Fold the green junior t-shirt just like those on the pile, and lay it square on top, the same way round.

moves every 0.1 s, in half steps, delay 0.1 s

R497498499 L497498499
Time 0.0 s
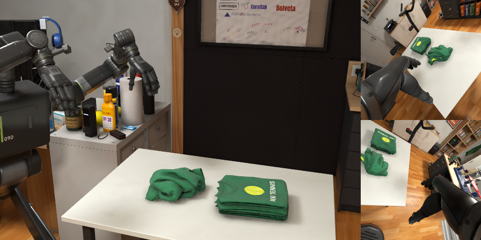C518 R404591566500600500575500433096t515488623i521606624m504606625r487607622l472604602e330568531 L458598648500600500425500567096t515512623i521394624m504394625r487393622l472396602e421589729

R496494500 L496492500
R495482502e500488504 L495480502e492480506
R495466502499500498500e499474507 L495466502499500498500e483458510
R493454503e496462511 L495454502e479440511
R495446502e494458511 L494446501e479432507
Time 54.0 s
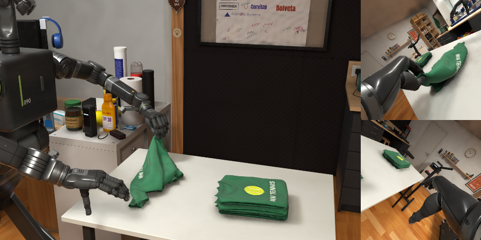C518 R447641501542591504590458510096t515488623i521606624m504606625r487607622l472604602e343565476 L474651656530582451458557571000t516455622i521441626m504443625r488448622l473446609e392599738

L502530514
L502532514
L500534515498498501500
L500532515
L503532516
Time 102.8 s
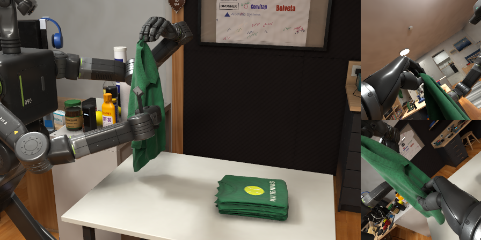C518 R462601586445519582583500556000t515546621i519558626m503556624r488552622l472553609e395609513 L469541601457548423524588542000t515454622i524442626m504445625r488450622l473449609e449586682

R495480478495514498500 L504498514504488498500
R495482478495514498500 L506498513504488498500
R495482478495516498500 L506498513504488498500
R497482477495516498500 L506500513504488498500
R496480476494516496500 L506500513504488498500
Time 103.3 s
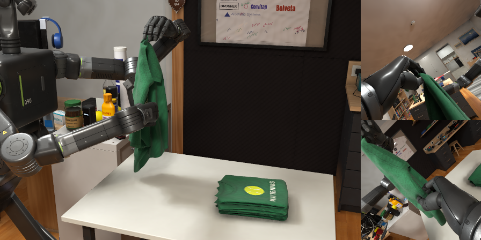C518 R462596581457524587590501544000t515546621i519558626m503556624r488552622l472553609e389607505 L471542605466551421520586547000t515454622i524442626m504445625r488450622l473449609e447586689

R495478478494516496500 L506498513504488498500
R495478478495516498500 L506498513504488498500
R495478478495516498500 L506500513504488498500
R497476477494516496500 L506500513504488498500
R497474477494518496500 L506500513504486498500
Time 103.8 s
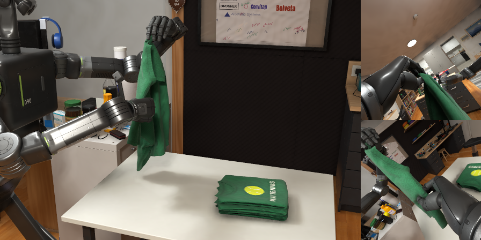C518 R462592576469529591595501532000t515546621i519558626m503556624r488552622l472553609e385604499 L474542608475554419516584551000t515454622i524442626m504445625r488450622l473449609e446586693

R496474480495518498500 L506500513504486498500
R496476480493518499500 L505502511504486498500
R496474480492518497500 L506502508504486498500
R497472479494518496500 L506502508505486498500
R498472481494518496500 L506502508506486499500
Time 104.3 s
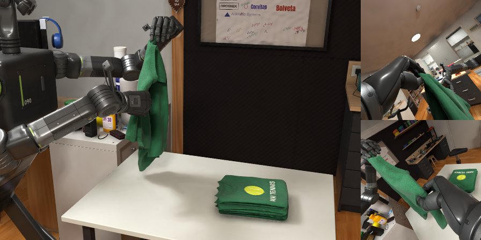C518 R463586570485536592599500516000t515546621i519558626m503556624r488552622l472553609e379599492 L477543611486557419510582556000t515454622i524442626m504445625r488450622l473449609e443585699

R498470481491516495500e484464479 L505504507506486499500
R497470484489516494500 L507506506504486500500
R497470484489516494500 L507506506504486500500
R498470486490516493500 L505508507506486499500
R498470486490516493500 L504510505506486499500
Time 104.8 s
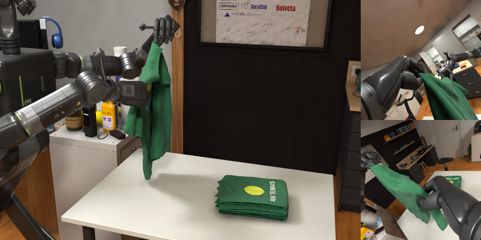C518 R463579566501544590600496501000t515546621i519558626m503556624r488552622l472553609e375590487 L479546613496561421503579561000t515454622i524442626m504445625r488450622l473449609e440584705

R498470486490516493500 L504510505504486500500
R498470486490516493500 L506512504504486500500
R498470486489514494500 L506512504504488500500
R499470487489514496500 L505514502506488499500
R500470489491514495500 L505514502506488499500
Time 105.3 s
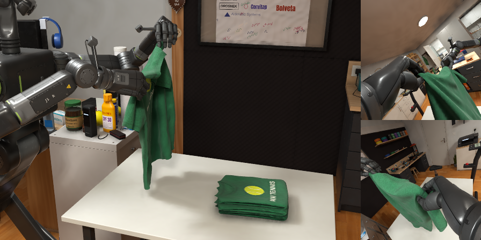C518 R464572562516551584599490488000t515546621i519558626m503556624r488552622l472553609e372583484 L482549614505564424495577564000t515454622i524442626m504445625r488450622l473449609e437583709

R498472490491514495500 L503514503504488500500
R498472490491514495500 L503514503504488500500
R499472492491514495500 L503514503504488500500
R500472491492512492500 L504512500504488500500
R500472491493512494500 L504514498504488500500
